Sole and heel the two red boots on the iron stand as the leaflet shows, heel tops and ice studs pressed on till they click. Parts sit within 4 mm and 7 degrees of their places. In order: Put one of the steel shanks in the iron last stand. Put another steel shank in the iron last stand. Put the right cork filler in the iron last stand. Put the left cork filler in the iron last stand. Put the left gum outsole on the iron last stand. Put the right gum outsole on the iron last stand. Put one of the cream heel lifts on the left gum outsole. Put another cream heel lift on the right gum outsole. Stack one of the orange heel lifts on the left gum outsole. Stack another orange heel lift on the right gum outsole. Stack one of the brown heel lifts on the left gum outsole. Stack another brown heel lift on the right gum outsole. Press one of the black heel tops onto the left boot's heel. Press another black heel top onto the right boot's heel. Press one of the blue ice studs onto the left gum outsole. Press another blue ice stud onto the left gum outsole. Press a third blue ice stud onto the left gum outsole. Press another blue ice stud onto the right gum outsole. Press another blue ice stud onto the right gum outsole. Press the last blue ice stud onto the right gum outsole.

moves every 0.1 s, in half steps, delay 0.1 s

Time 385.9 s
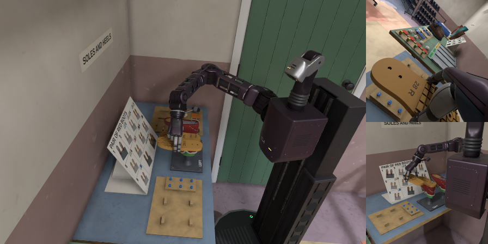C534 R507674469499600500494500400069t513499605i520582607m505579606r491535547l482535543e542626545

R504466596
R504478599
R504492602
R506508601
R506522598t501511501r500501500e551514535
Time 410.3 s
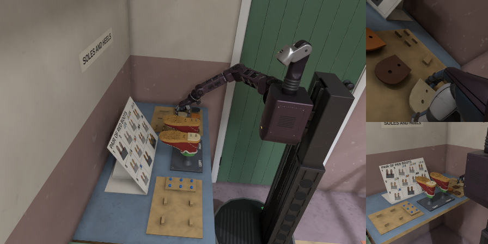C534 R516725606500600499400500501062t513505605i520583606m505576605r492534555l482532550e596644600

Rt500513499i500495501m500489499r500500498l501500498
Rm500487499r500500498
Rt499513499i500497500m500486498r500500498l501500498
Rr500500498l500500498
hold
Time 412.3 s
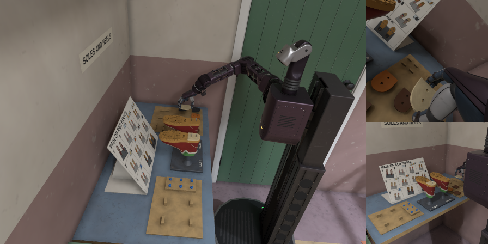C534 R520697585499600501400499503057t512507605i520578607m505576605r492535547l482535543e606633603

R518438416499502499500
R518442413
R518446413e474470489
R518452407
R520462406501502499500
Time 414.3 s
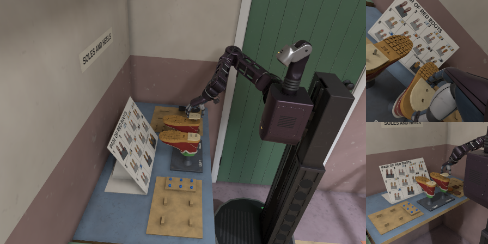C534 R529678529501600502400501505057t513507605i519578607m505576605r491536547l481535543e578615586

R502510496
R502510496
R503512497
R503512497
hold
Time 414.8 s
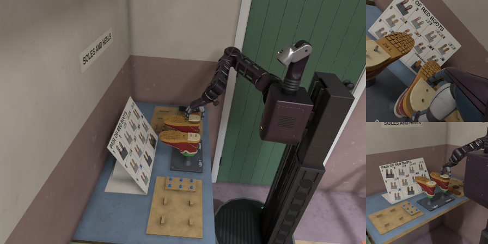C534 R529681529501600502400501504057t513507605i519578607m505576605r491536547l481535543e577617586

hold
Rt499514499i501499501
hold
hold
R503504497
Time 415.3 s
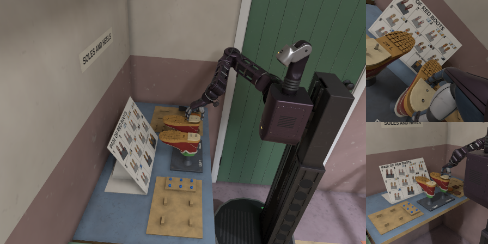C534 R529682529501600502400501504057t512507605i519579607m505576605r491536547l481535543e577617587

R503506497
R502508496
R502510496t500510499m500490499
Rt500504500i500499500m500497500
Rt500499500i500501500m500501500
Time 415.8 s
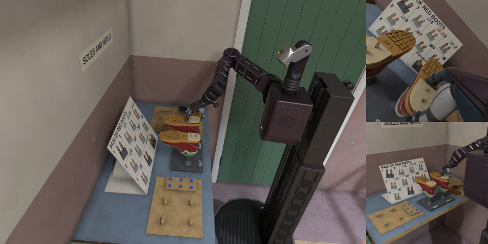C534 R529683529501600502400501504058t512507605i520578607m505576605r491536547l481535543e576618586

Rt500497500i500503499m500503500
Rt500498500
hold
R503498497
R503482497
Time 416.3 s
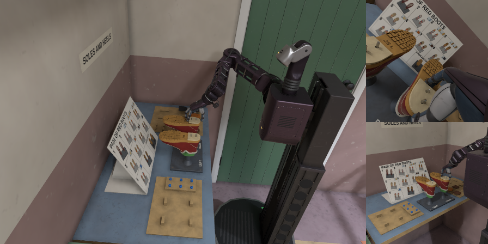C534 R529683529501600502400501504062t512504604i520579607m505579605r491536547l481535543e576619586

R501466501i500504499
R494460520t500496500m500501500r500499501l500500501
R483468540t500495500r500498503l501498502
R473498560i501504498r500499505l500499503e544508533
R469532572i500499499l501498505
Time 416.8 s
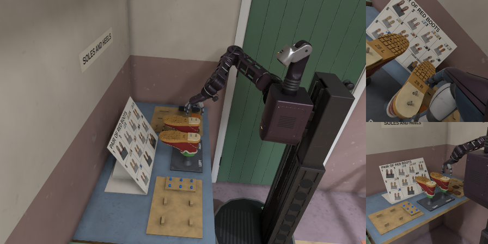C534 R527675534501600502400501504066t512502605i519580607m505580605r491535548l481535543e582615589

R470554574i500499499r500500502
R473566568500502503500i500500498r500501503l500500503
R475570564l500500501
R476572560r500500502l500500501
R476576557499500501500e503534506
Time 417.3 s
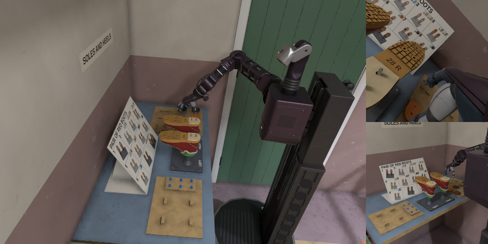C534 R519689554501600501400501505067t512500605i519578606m505580605r491535553l482533548e589625596

R479578552r500500501l501500501
R486578538r500500501
R491576522t501499500
R497564508r500499501
R500546500
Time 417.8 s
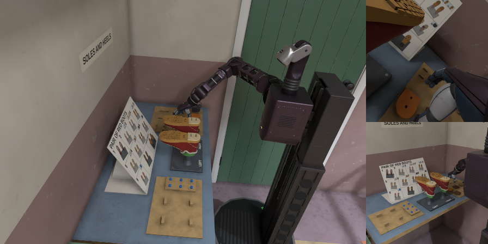C534 R513710566501600500400501505068t512499605i520579605m505580605r491535555l482533550e588635597

R503522497
R504506496499502501500
hold
R502502496
hold
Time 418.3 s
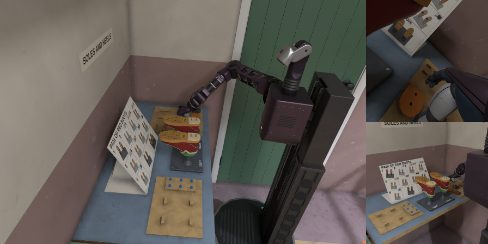C534 R513716567500600500400500506068t513499605i520579605m505580605r491534555l482533550e587639596

R502504496
R503516492
R503530486
R500536489
R502534493
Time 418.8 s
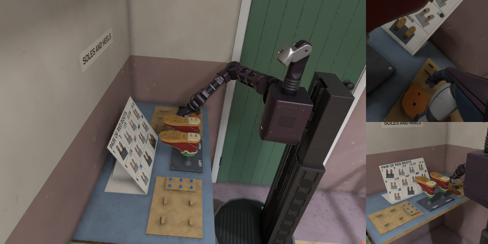C534 R513719566500600500400500506068t513499605i520579605m505580605r491534555l482533550e586641595

R504524496
R504514499
R503508497
hold
hold
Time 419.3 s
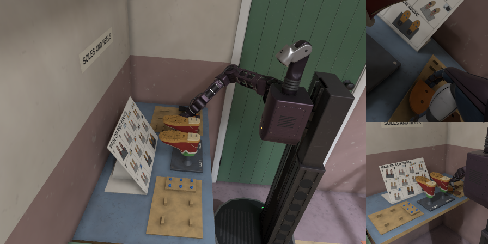C534 R513725565500600500400500506068t513499605i520579605m505580605r491534555l482533550e585645595

Rt500505500i500494500m500495500
hold
Ri500494500
Rt500505500i500494500m500495500
Rt500505500i500494500m500495500
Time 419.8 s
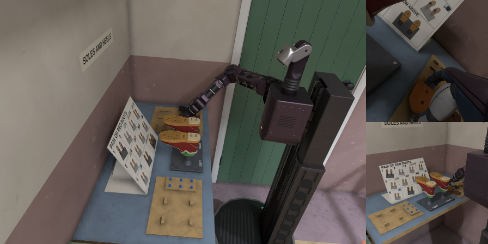C534 R513725565500600500400500506059t513503605i520574605m505575605r491534555l482533550e585645595

Rt499500500i500499500m500495500
Rt500504500i500498500m500499499
Rt500511500i500496500m500497499r500500498l500500499
Rt501517500i500493500m500495499l500500498
Rt501517499i499492500m500493499r500500497
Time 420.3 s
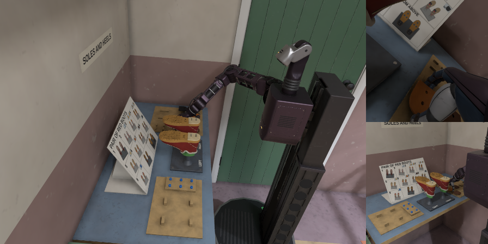C534 R513725565500600500400500506056t513504604i520572605m505573605r491534555l482533549e585645595

Rt501517499i499491500m500492499l501500498
Ri499490500r500500498l501500498
Rr500500498
Rr500500498l500500498
hold
R503498497r500500498l500500498
R503488497e497484500
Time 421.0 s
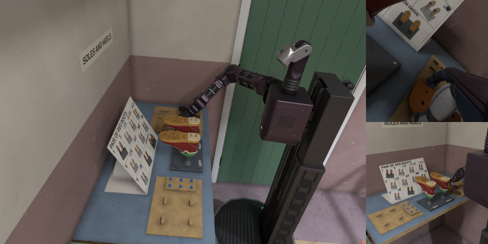C534 R513725565500600500400500506055t513505605i520572605m505573605r492534551l482533545e585645595

R503474497
R502456496r500501498l500501499
R502440496
R503424492
R505410485
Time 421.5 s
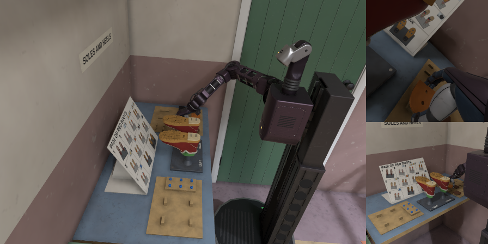C534 R513716565500600500400500506055t513505605i520572605m505573605r492534548l482534544e586638596

R508406473e511448503
R510408464
R510410455
R512412448
R514420441501500499500
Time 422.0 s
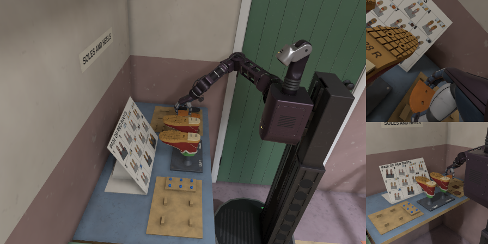C534 R514690558500600500400500506055t513505605i520572605m505573605r492534548l482534543e589626596

R517428433e485456481
R519444420e476458474
R521460410e466468469
R522478403e458476463
R524494399e451482455
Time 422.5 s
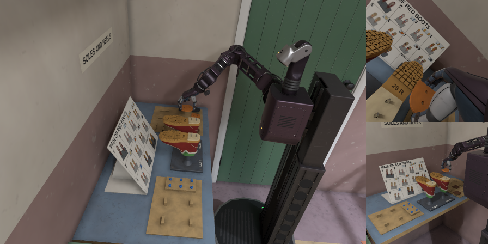C534 R519673539500600500400500506055t513505605i520572605m505573605r492534548l482534543e583614590

R524506399e447488448
R523510400e446490441
R522512406e453478434
R522512415e462476435
R517510433e475480449
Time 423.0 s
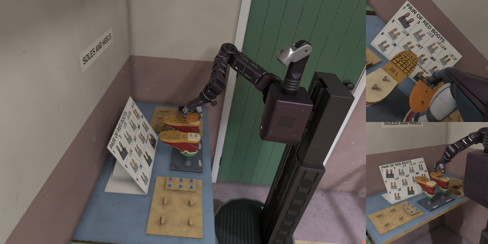C534 R524673513500600501400500506055t513505605i520572605m505573605r492534548l482534543e567608572

R512508454e487480463
R508506476e498488486
R505502490
hold
hold
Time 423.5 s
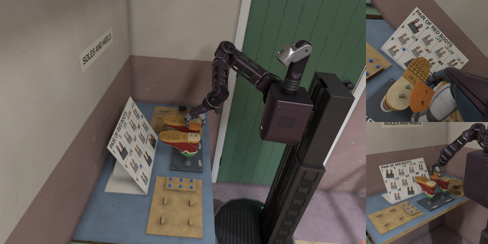C534 R527675503500600500400500506055t513505605i520572605m505573605r492534548l482534543e563603561

R499500484
R498500469500502500500t502516499r500501499l500501499
R497504459497504500500
R498510456497504500500e489496467
R500516470e494492473
